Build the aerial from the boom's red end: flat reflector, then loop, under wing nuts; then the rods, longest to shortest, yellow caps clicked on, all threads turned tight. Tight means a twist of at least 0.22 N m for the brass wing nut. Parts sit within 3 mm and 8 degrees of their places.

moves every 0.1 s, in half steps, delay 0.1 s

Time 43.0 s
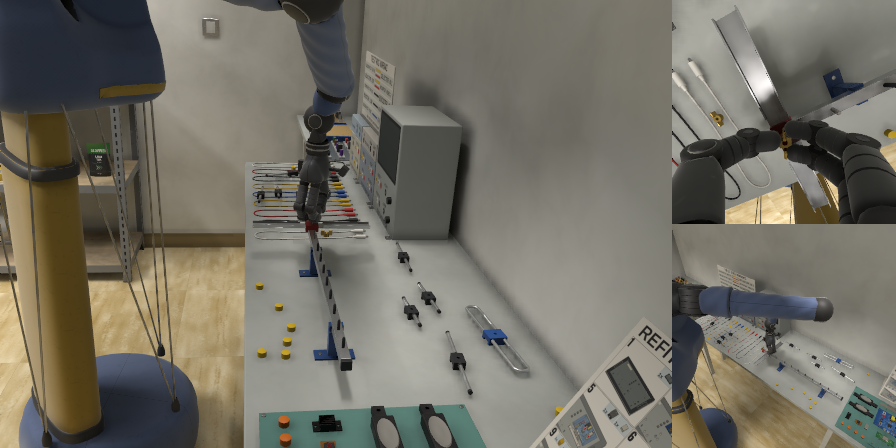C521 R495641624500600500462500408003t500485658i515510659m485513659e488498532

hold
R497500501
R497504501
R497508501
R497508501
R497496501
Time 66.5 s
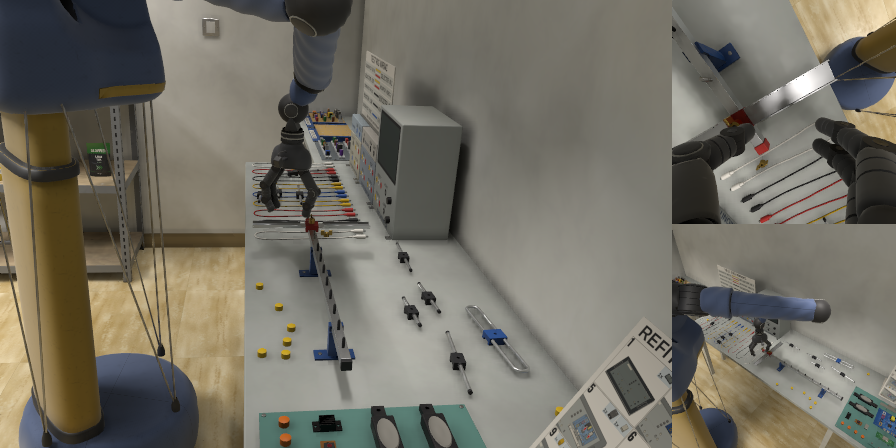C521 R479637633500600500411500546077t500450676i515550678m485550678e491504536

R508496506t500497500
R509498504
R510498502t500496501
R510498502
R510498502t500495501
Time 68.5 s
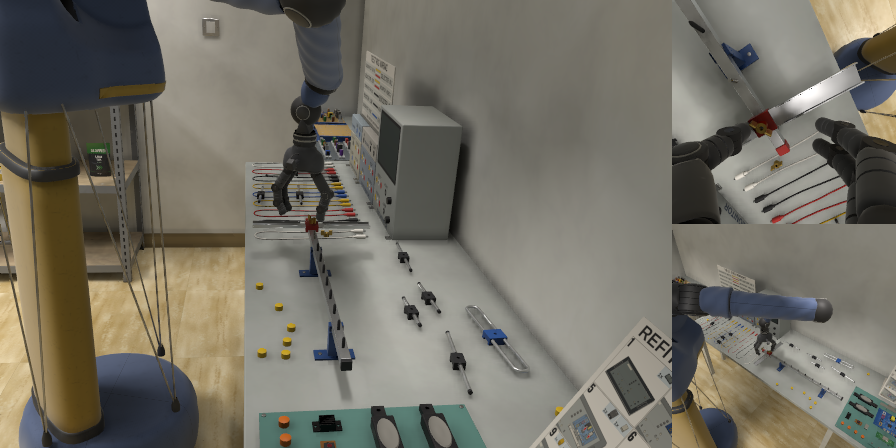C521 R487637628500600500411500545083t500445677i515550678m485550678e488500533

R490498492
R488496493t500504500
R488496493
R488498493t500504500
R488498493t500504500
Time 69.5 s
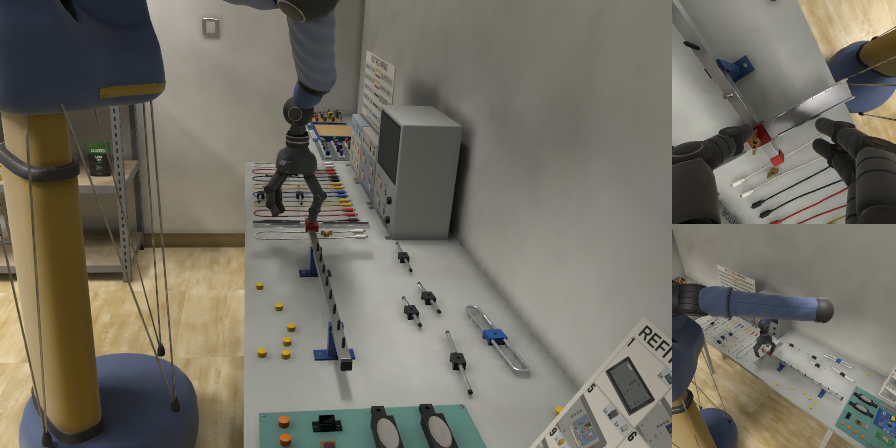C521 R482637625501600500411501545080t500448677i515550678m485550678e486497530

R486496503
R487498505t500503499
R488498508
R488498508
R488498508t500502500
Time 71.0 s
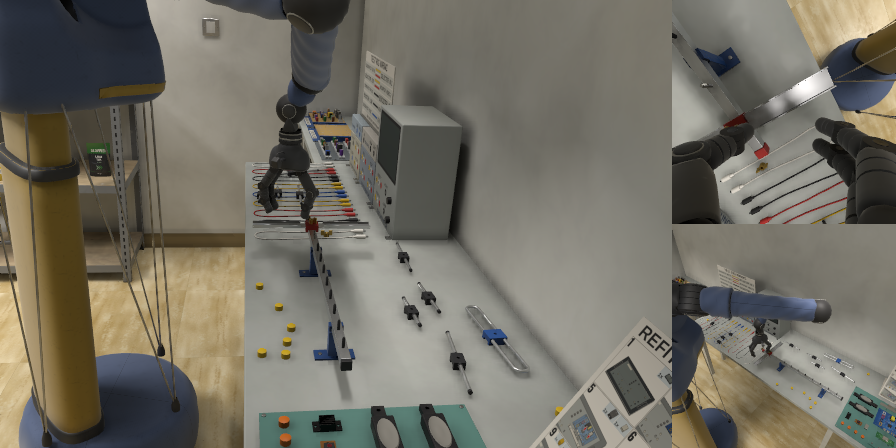C521 R478637631500600500411500545078t500449677i515550678m485550678e490503535

R504498512
R506498511
R510498508t500499499
R510498506t500498499
R508496506
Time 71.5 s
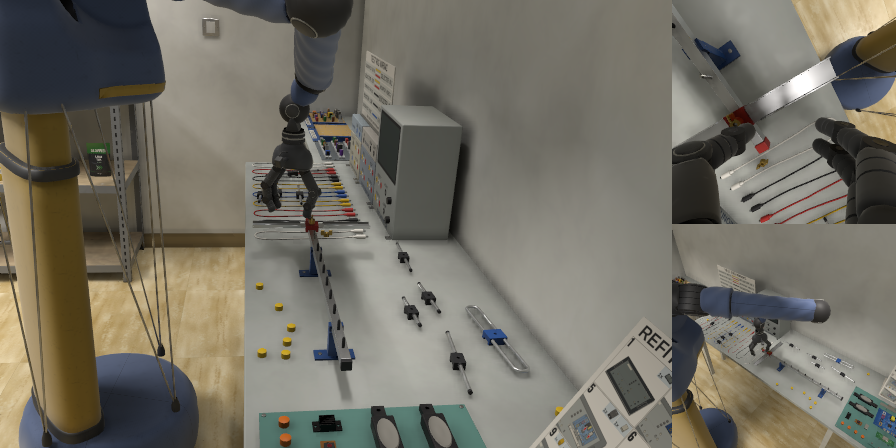C521 R480637633500600500411500545077t500451677i515550678m485550678e491504537

R508496506t500496500
R510498502
R511498500t500495500
R509498499
R512498498t500493500
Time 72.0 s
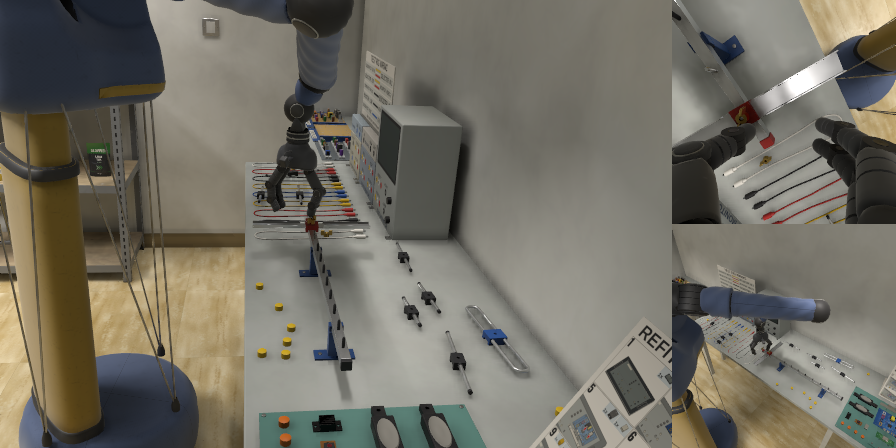C521 R482637634500600500411500545076t500452676i515550678m485550678e492504537

R512498496
R509498493t500492500
R506498490
R505496489t500495501
R505496489
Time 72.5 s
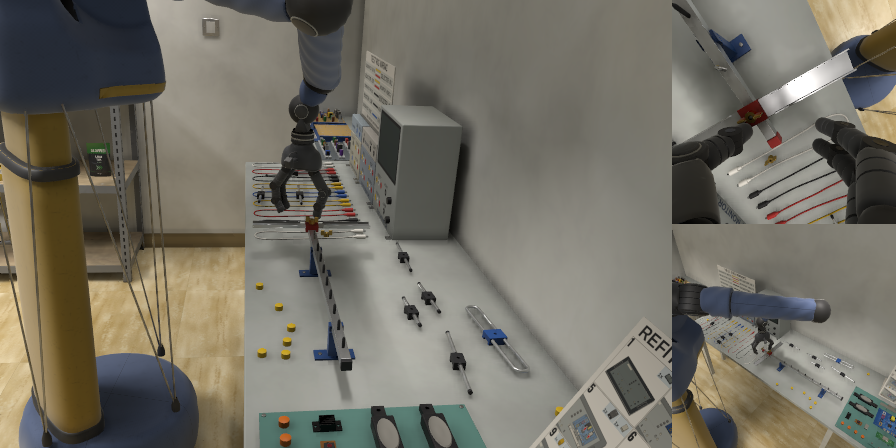C521 R485637633500600500411500545081t500447676i515550678m485550678e491503536

R505498489
R501500487t500498500
R499498487t500499500
R498498488t500501500
R498498488
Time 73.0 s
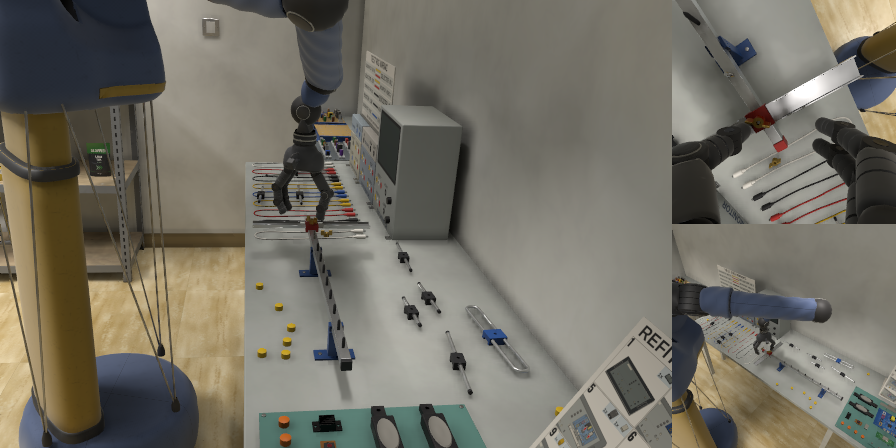C521 R487637630500600500411500545083t500444677i515550678m485550678e489501534

R496498488
R494498489t500501500
R491498490t500502500
R491498490t500503500
R491496490
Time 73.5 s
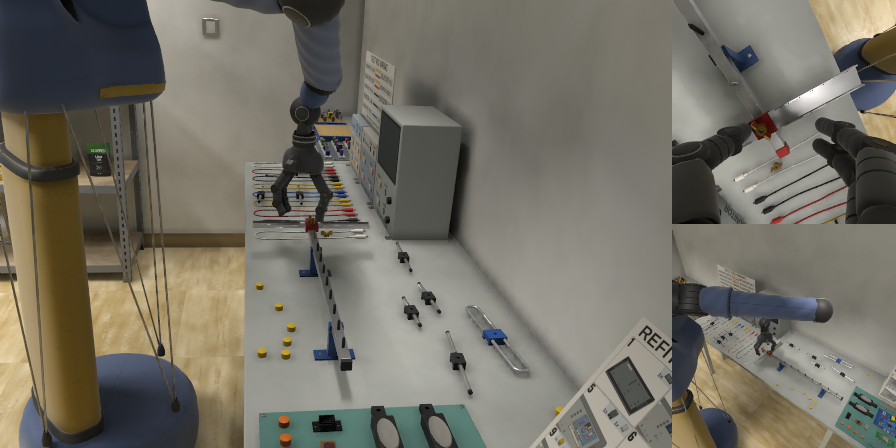C521 R486637627500600500411500545082t500445677i515550678m485550678e488499532

R490496492t500503500
R488498493
R487498495t500503499
R486496497t500504499
R486496497
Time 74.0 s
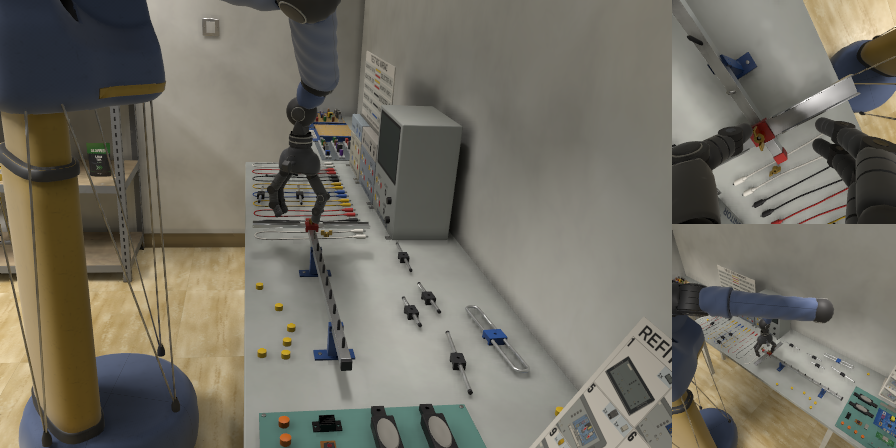C521 R484637625501600500411500545081t500447676i515550678m485550678e486498531

R486498497
R485498500t500503500
R484498502
R485498505
R485498505
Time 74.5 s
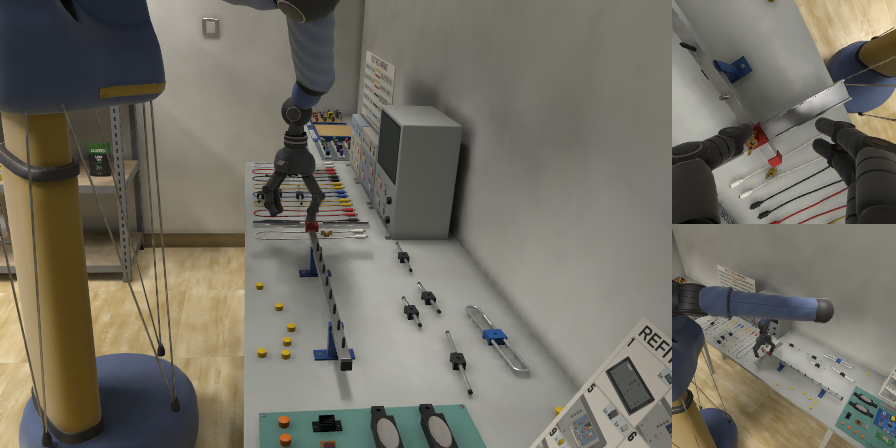C521 R481637625501600500411500545079t500448676i515550678m485550678e486498530

R487498505
R489496506t500503501
R490496509
R489498511
R489498511t500502500
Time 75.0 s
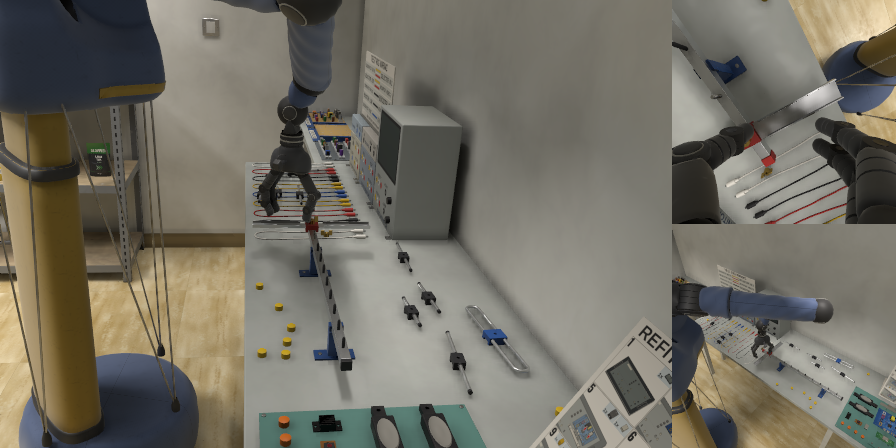C521 R479637626501600500411501545079t500448677i515550678m485550678e487499531

R491498507
R494498504
hold
hold
hold
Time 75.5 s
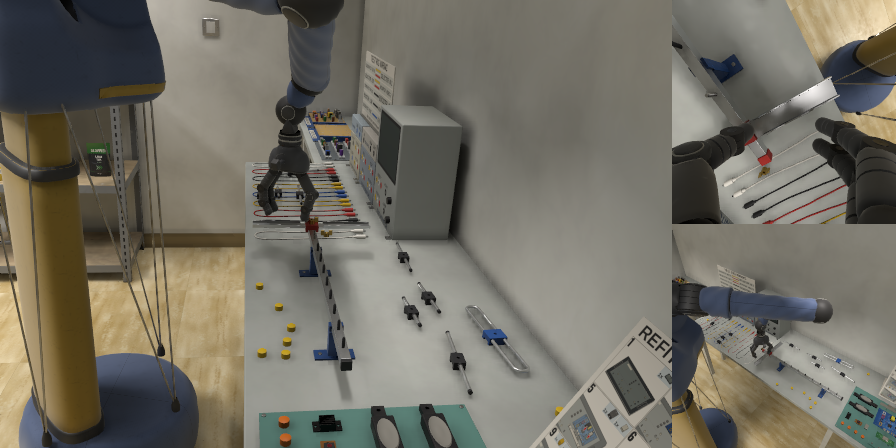C521 R478637627500600500411500545079t500449677i515550678m485550678e488500532

R497492501t500505497i500495498m500495498
R496486500
R494480500t500505496i500495497m500495497
R499478497t500504497i500497499m500497499
R527484492t500507499i500494499m500494499
R557494487t500502497i500497495m500497495
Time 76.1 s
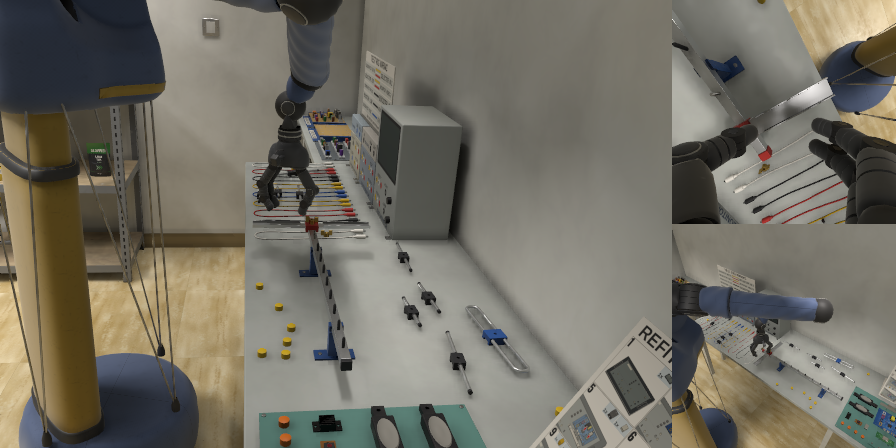C521 R478634627500600500411500545066t500455673i515544675m485544675e487498531

R571498484t500502499i500498499m500498499
R568498487t500509497i500494499m500494499
R542496491t500500498i500501500m500501500
Rt500503499i500497498m500497498
Rt500506498i500494497m500494497
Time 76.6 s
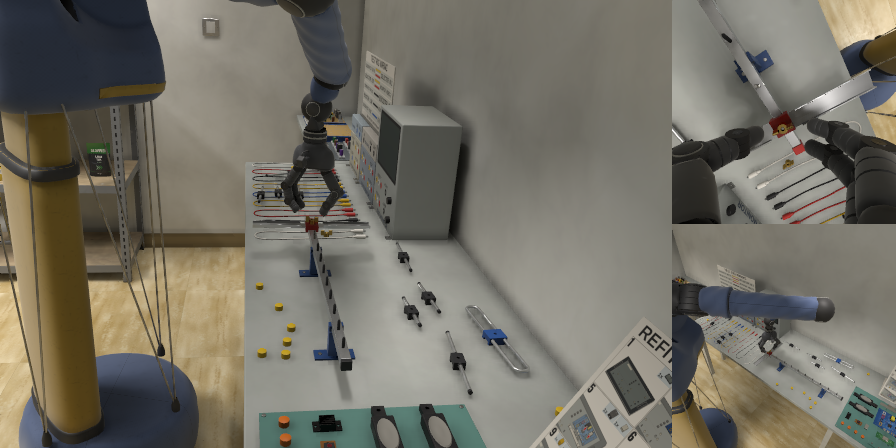C521 R494633624500600500411500545052t500464670i515538673m485538673e485495529

Rt500497500i500503500m500503500
Rt500499499i500501500m500501500
R497494501500498500500t500496496i500499489m500499489
R497492501500490500500t500506490i500492488m500492488
R497490501500470500500t500507491i500492491m500492491
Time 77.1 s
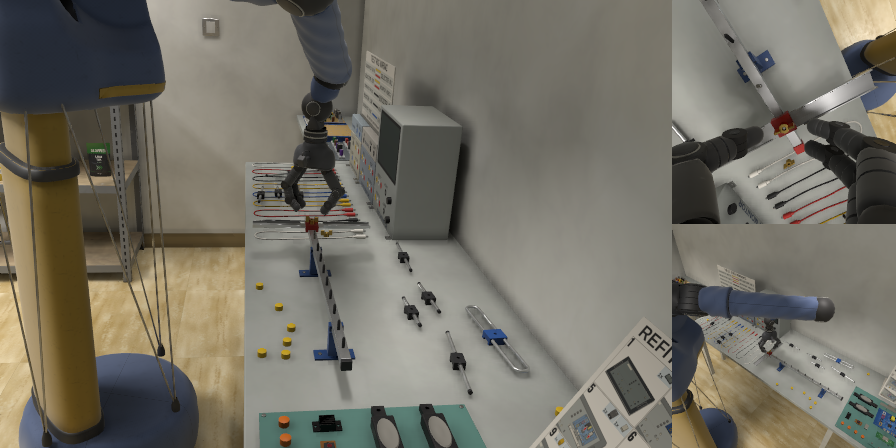C521 R494633624500600500410500545051t500463667i515536669m485536669e485495529

R495492502500450500500i500491498m500491498
R495498502500434500500i500495500m500495500
R497504501500422500500t500502500i500495500m500495500
R498510499500416500500t500503501i500496500m500496500
R496518500500414500500t500504501
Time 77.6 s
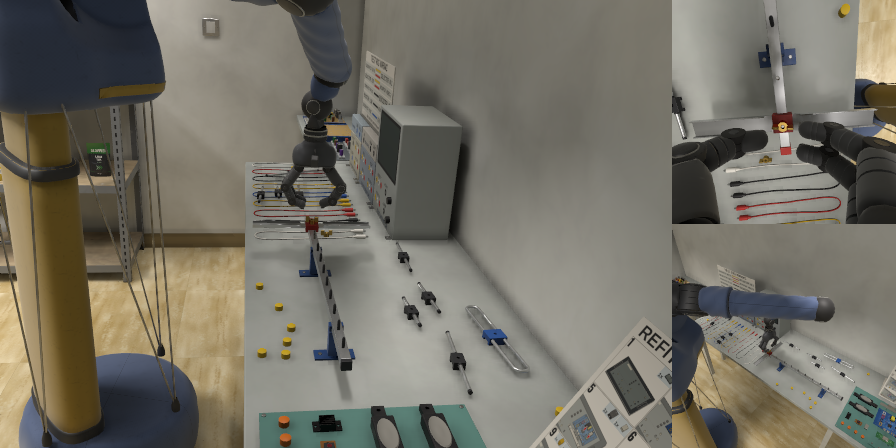C521 R494633624500600500400500495033t500470658i515526660m485526660e485495529

R496520500503416499500t500505499i500499499m500499499
R497518501503416499500t500509497i500496498m500496498
R497518501500414500500t500500499i500499500m500499500
R497518501500414500500t500501499i500497499m500497499
R497514501500416500500t500498502i500502501m500501501
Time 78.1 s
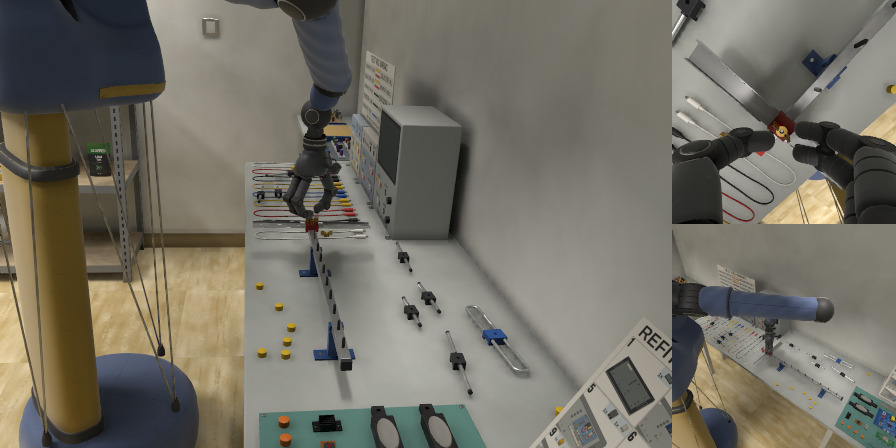C521 R494638624500600500436500424020t500478657i515521659m485521659e486497531

R496510498500422500500
R496508498502436501500i500502501m500502501
R497508501502454501500
R497508501501474498500
R497508501501490498500
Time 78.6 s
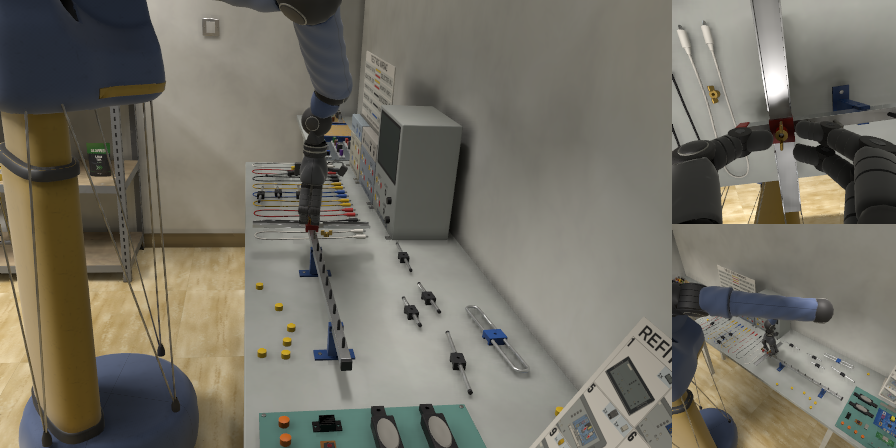C521 R493642624500600501496501400023t500476659i515522660m485522660e487499531

R498502499500498500500
hold
R497498501
hold
hold
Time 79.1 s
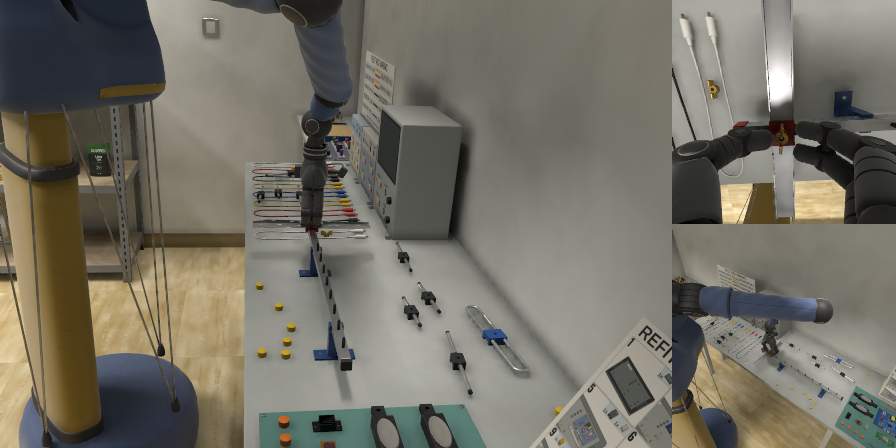C521 R494644624500600501501501400024t500476659i515522660m485522660e487499532

hold
R496496500500502500500t500506500i500495500m500495500
R496496500500504500500
R497496501500506500500i500495500m500495500
R498498499500512500500t500499499i500495500m500495500
R498498499500532500500t500498499i500495500m500495500
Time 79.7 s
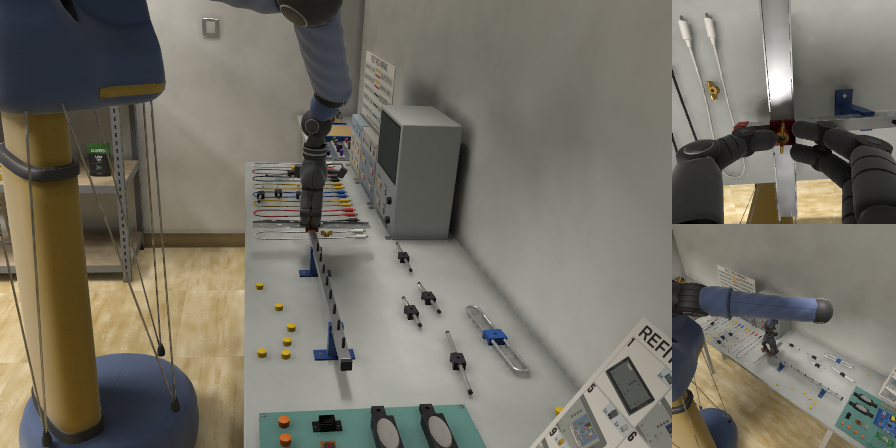C521 R493644624500600501498501400015t500480659i515518660m485518660e487500532

R498498499498554499500i500495500m500495500
R498496499499564497500i500495500m500495500
R497496501501566498500i500495500m500495500
R497496501500564500500i500495500m500500499
R497498501500564500500t500505499i500499499m500497498
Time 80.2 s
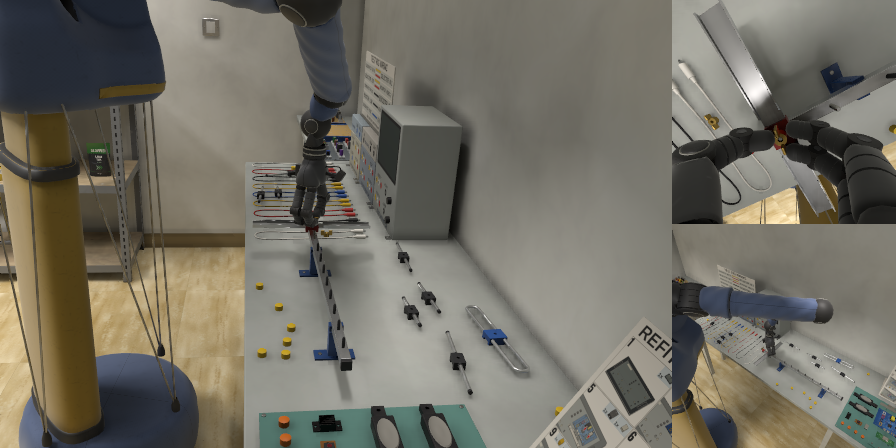C521 R494644624501600501452501412011t500478659i515511660m485513661e487499531

R499498502498566499500t500511495i500496496m500491495
R499498502498566499500t500515492i500492494m500485492
R497498501500564500500t500515492i500491495m500483491
R498498499500564500500t500514493i500493497m500481491
R496498498498566499500t500514493i500495498m500481490
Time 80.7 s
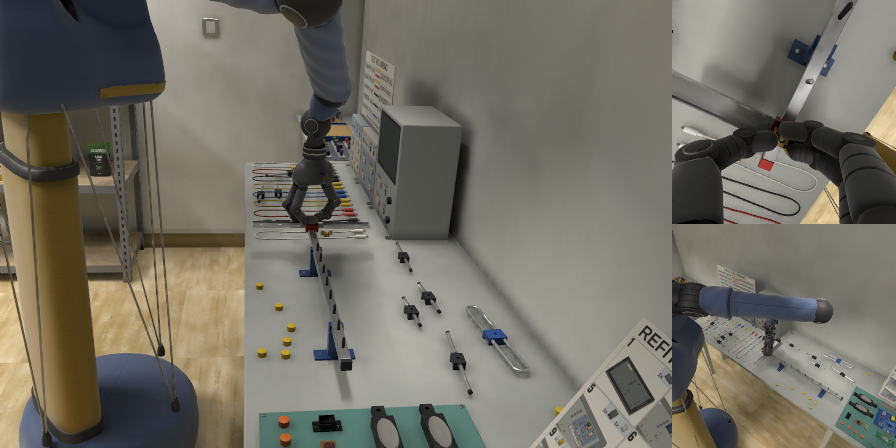C521 R494644624501600500410501457004t500482657i515503655m485515661e487500532

R498498499498566499500i500493497m500483491
R498500499500566500500i500492496
R498500499500566500500
R499500497500566500500
R499500497500562500500
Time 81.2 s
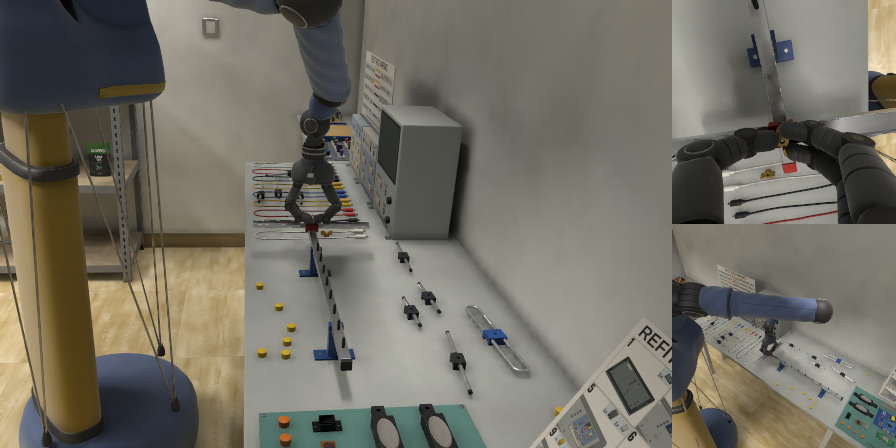C521 R493643624501600500402501518003t500483658i515504657m485513661e487500532

R499500497500548500500
R499500497500532500500
R498498499500490500500
R498498499500480500500
hold
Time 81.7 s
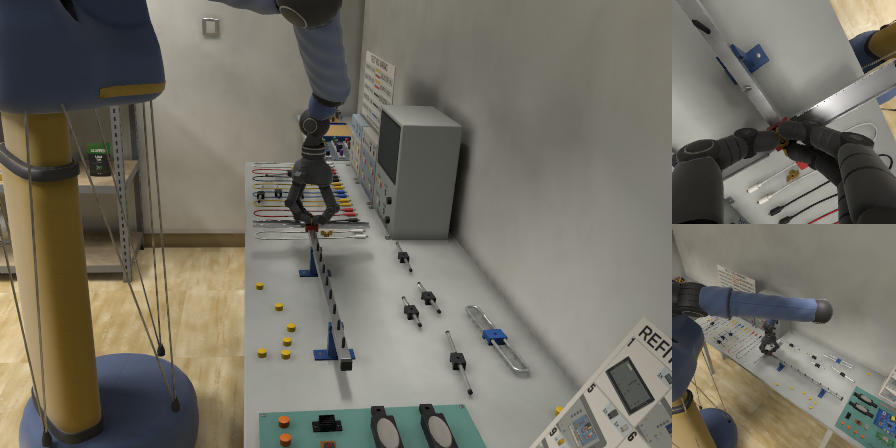C521 R493643624501600500411501546003t500483658i515503657m485514661e487500532

hold
Rt500513493i500492494
R498498499500502500500
R498498499500508500500
R498498499500512500500
R498498499500508500500
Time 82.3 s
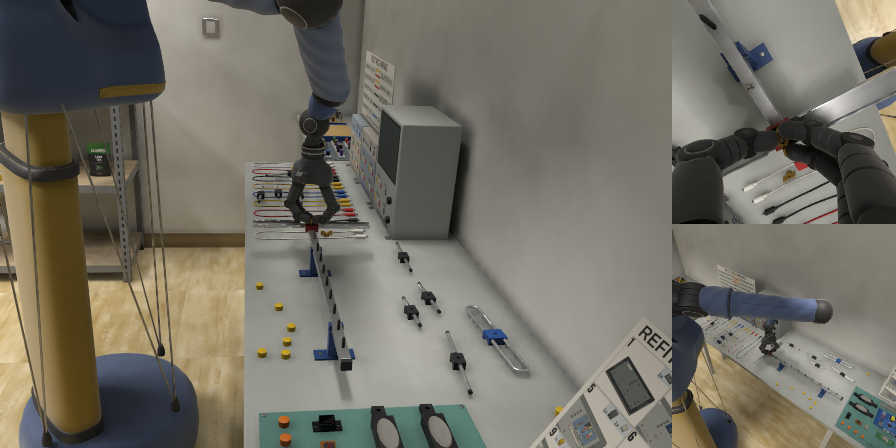C521 R493643624501600500411501546003t500483658i515503657m485513661e487500532

hold
hold
R498496499500480500500t500509496i500495496m500488494
R498496499500462500500t500502499i500499499m500497499
R498496499500472500500t500499500i500501500m500501500
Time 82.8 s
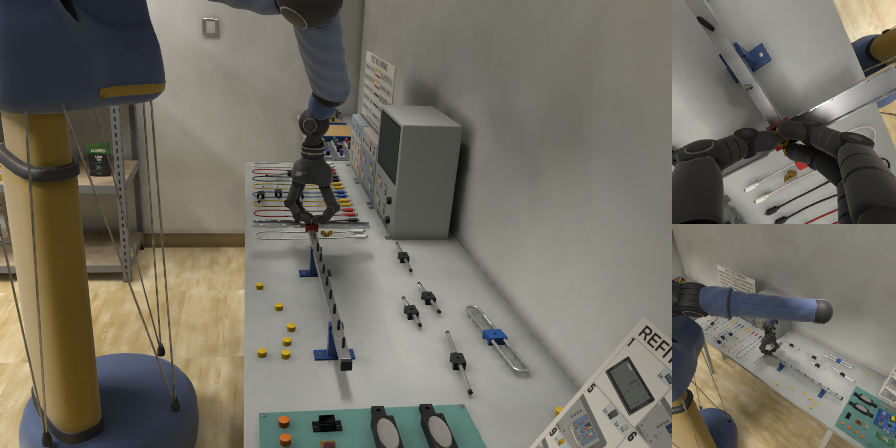C521 R493643624501600500410501543003t500483658i515503657m485513661e487500532

Rt500497499i500501499m500504500
Rt500496499i500502499m500505500
R497496501t500495500i500507500m500506500
R497490501500502500500t500496501i500515502m500506500
R497480501499508502500t500499501m500504499
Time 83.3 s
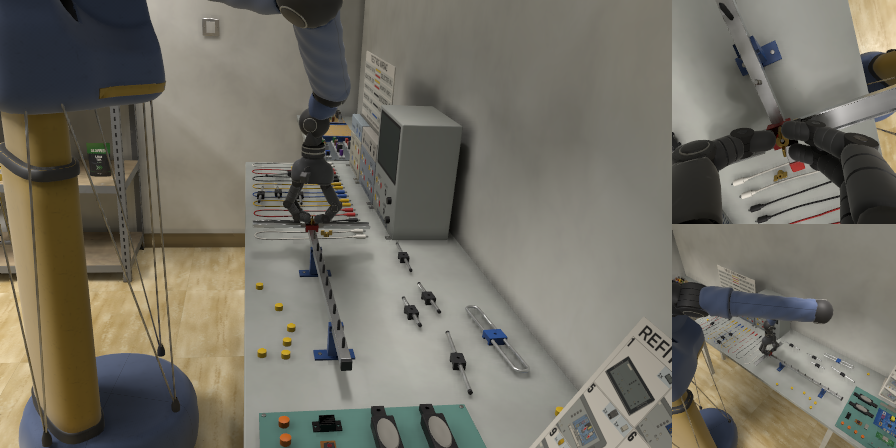C521 R493643624501600500405501531011t500478658i515507657m485518661e487500532

R497462501501514503500i500509502
R497444501502516501500
R497432501500518500500
R497432501499518502500
R497444501499512502500
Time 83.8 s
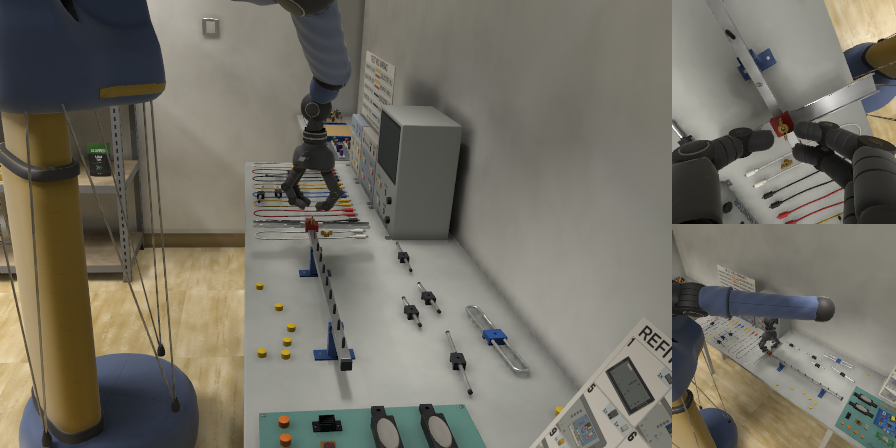C521 R493632624500600501410500543021t500477659i515521659m485521660e485494529

R496464500499508502500i500500501
R497482501
hold
hold
hold
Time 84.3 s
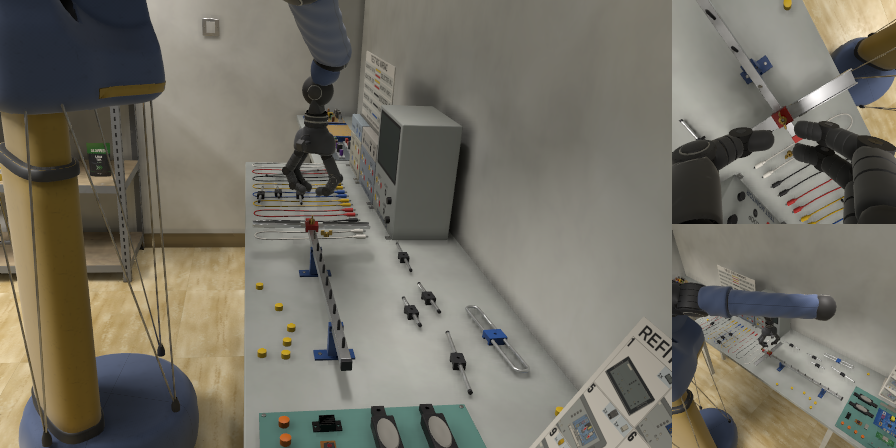C521 R493623624499600500413499549021t500477659i515521660m485521660e483491527

B498494500
B495485500
B493477501
B491473501
B491473500
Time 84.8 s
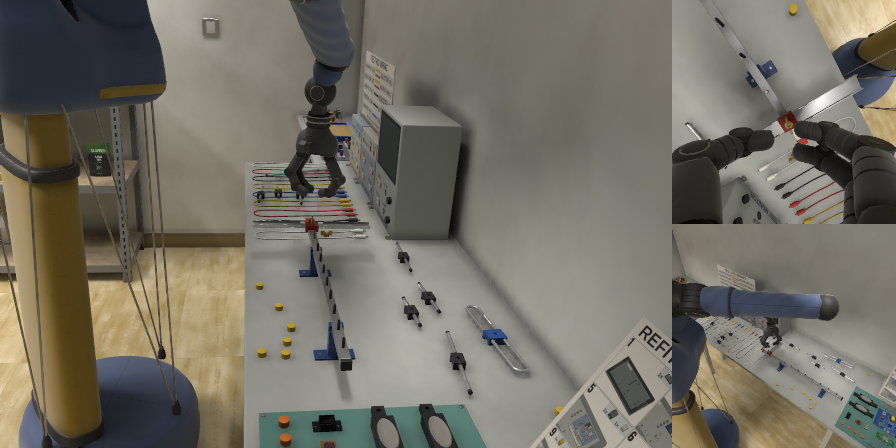C521 R495623619500600500413500549021t500477659i515521660m485521660e485490522

B493479500
B496488500
hold
R494494508
hold
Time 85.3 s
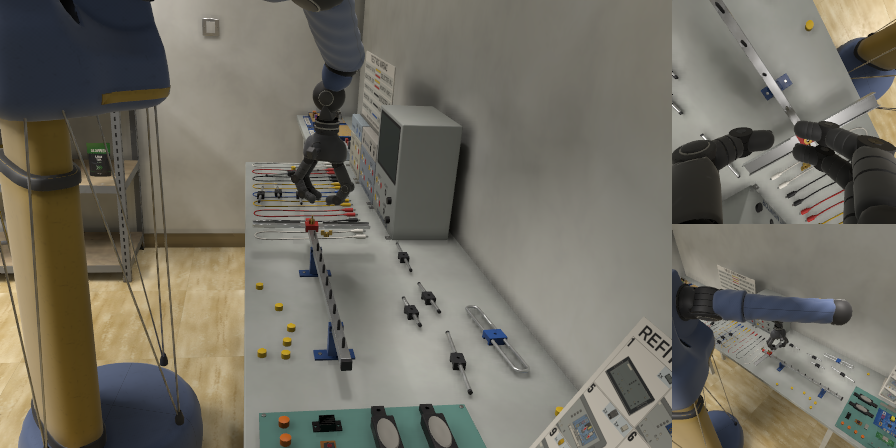C521 R500624609499600501413499549021t500477659i515521660m485521660e490491513

hold
hold
hold
hold
hold
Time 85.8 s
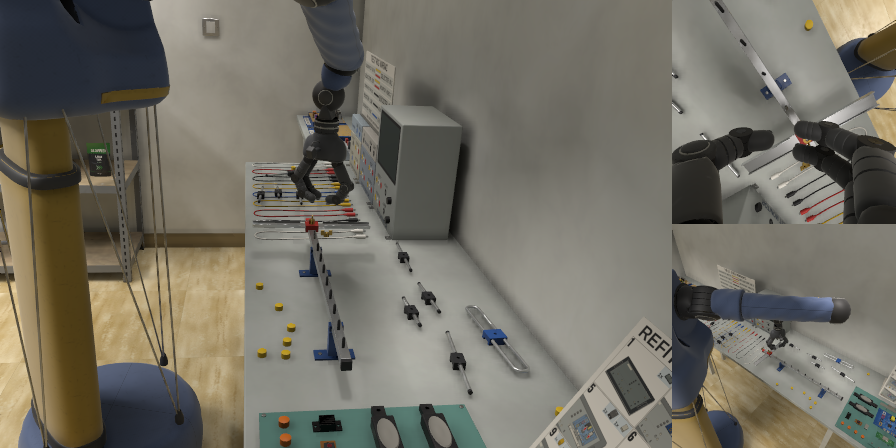C521 R500624609499600500413499549021t500477659i515521660m485521660e489490513

hold
hold
Rt500498503i500503503m500502503
Rt500483514i500517513m500517513
Rt500460521i500542520m500542520
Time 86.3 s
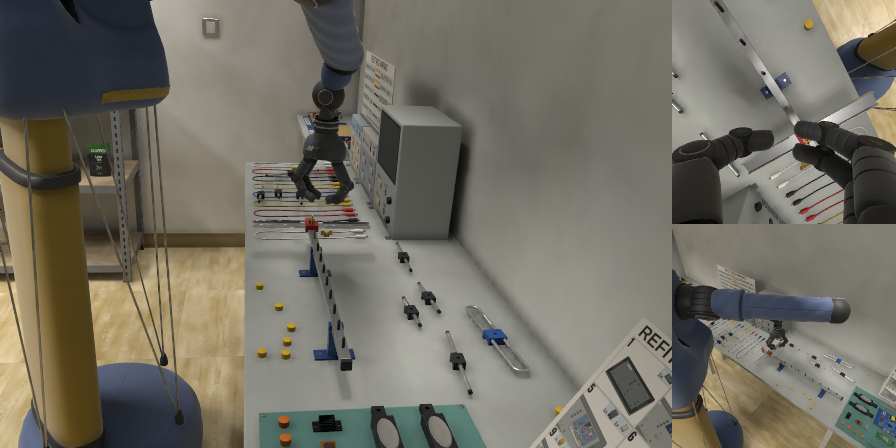C521 R500623610499600500413499549022t500477659i515521661m485522661e490491513

Rt500443514i500556514m500555514
Rt500451503i500549503m500548503
hold
Rt500488497i500513497m500513497
Ri500505499m500505499
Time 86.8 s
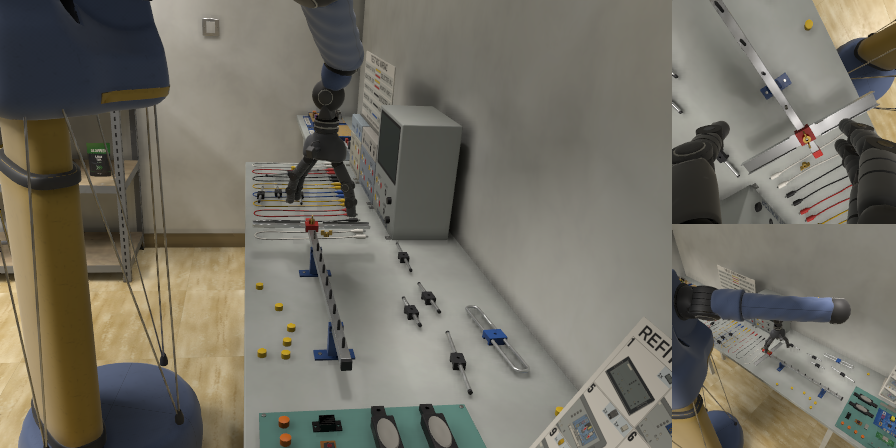C521 R500624610499600500413499549150t500412678i515586679m485585679e490491513

Rt500498499
R499492497t500508500i500490500m500491500
R505484493t500512500i500487500m500488500
R519484480500498500500t500512500i500489500m500489500
R538494461500494500500t500509500i500489500m500489500
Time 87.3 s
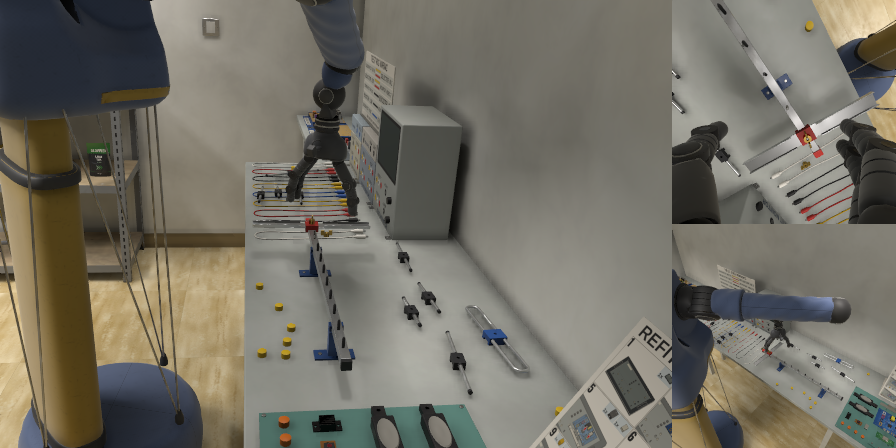C521 R500622609499600500413499549142t500416677i515581678m485581679e489489513

R557506446501488498500t500506500i500488500m500489500
R571514432501484498500t500505500i500489500m500489500
R576518425500482500500t500506500i500489500m500489500
R579520422500480500500t500507500i500488500m500489500
R579520422499480497500t500508500i500488500m500489500
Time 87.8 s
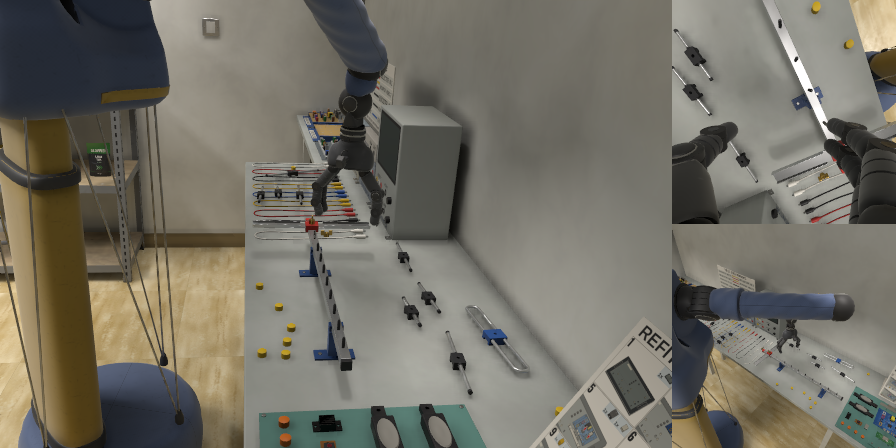C521 R517625593499600500408499538114t500428677i515564678m485565678e483481508

R579518422499480497500t500508500i500488500m500489500
R579520424501478498500t500509500i500488500m500489500
R579520424501478498500t500509500i500488500m500488500
R579520424499480497500t500509500i500488500m500488500e506516502
R578520426499480497500t500509500i500488500m500488500e510522506
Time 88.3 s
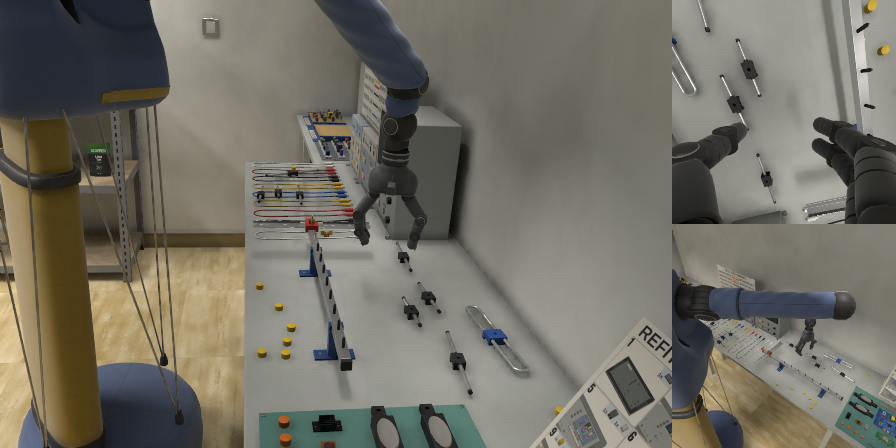C521 R540631571499600500402499518083t500441677i515546678m485548678e482478508

R579520424501478498500t500509500i500495500m500495500e513524510
R578520422499478497500t500511500i500495500m500494500
R579518424499480497500t500512500
R579520424499480497500t500512500i500498500
R579520424499480497500t500506499i500495499m500493499
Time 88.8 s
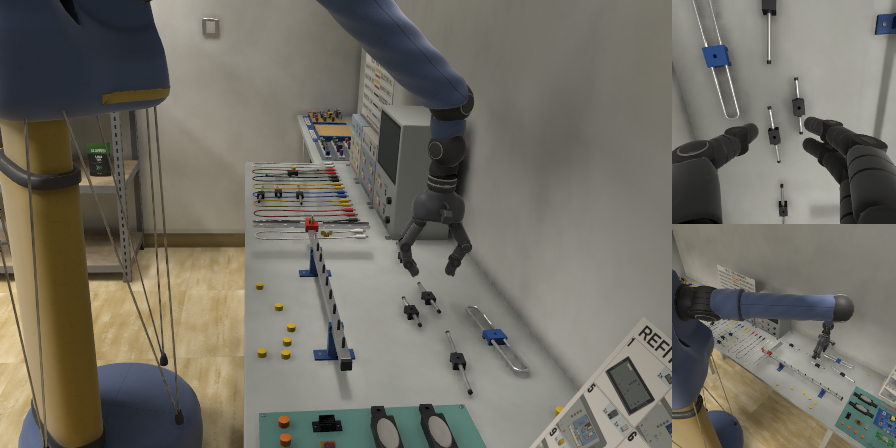C521 R563638550499600501400499498056t500457677i515535678m485536678e486485510

R578520426499482497500t500504500i500500499m500499500
R577522428499488497500t500502500i500501500
R571524432499492497500t500501500m500502500
R554526447
R529526471
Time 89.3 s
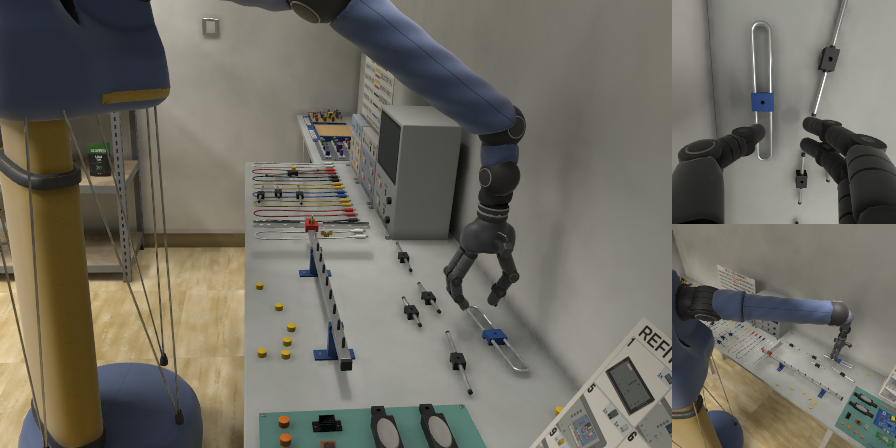C521 R585645529499600501401499484046t500464677i515534678m485534678e493498517

R508520490
R499506497
hold
R497496503
hold
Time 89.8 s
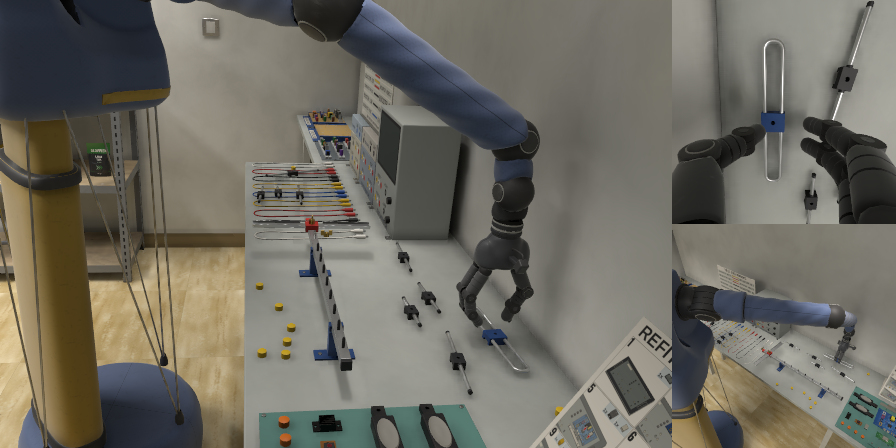C521 R590650525500600501401500483047t500464677i515534678m485534678e495504520

hold
R504504502500498500500
R510514502500496500500
R516530504498496499500e527550539
R521540502498496499500
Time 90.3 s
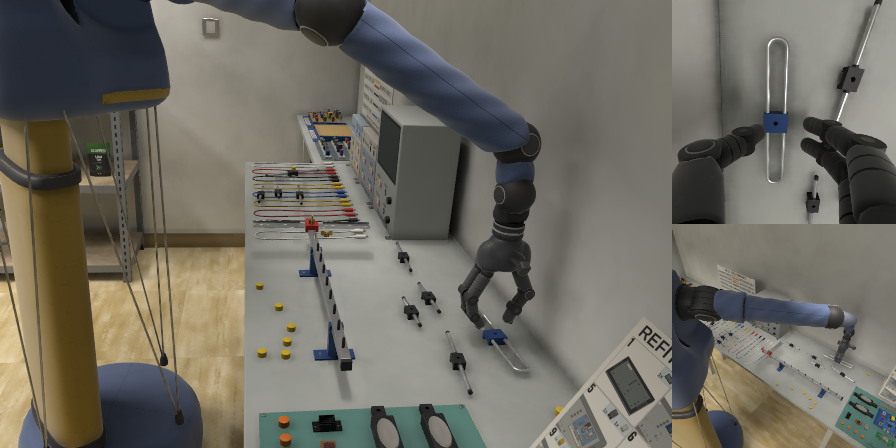C521 R591652525500600501402500482047t500464677i515534678m485534678e496507521

R514538503
R502530501498498499500
R497512501
hold
hold
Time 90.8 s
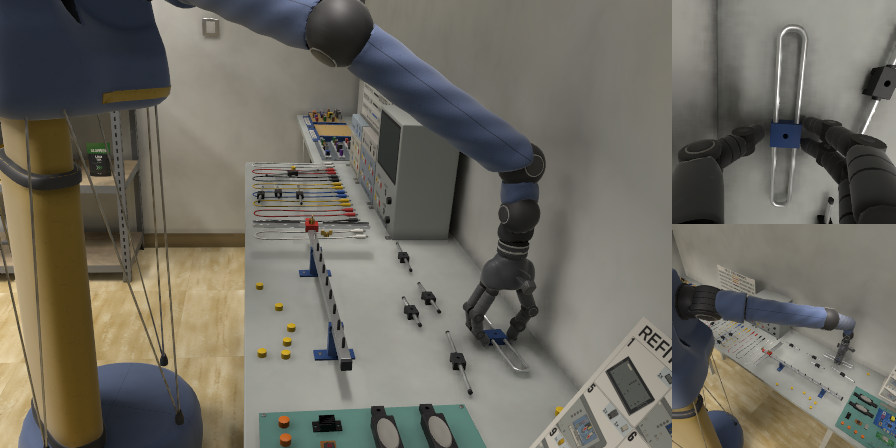C521 R595661526500600500402500479047t500464677i515534678m485534678e500515528

hold
R498496499t500505500i500496500m500496500
Rt500506500i500495500m500495500
R496496498t500506500i500495500m500495500
Rt500506500i500495500m500495500
